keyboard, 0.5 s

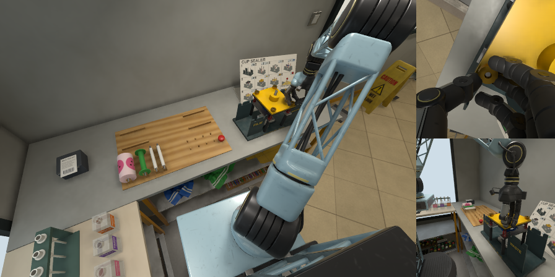R 493 667 770, 0 100 -1, -76 0 64, 16, tips 0 -17 175, 30 12 177, 0 22 178, -30 -6 171. Base. Head -19 53. Camera 889, 0 80 60, 100 0 0

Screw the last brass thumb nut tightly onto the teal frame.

> d3 s7 e41 x15
